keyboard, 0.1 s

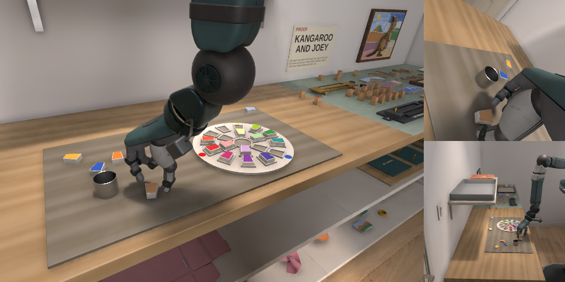R -93 278 358, -1 100 6, -89 -4 46, 24, tips 15 20 124, 15 75 126, 6 43 73. Base. Camera 318, 2 48 88, 100 -4 0

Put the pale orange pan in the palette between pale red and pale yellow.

> d2 s1 k4 e8 j4
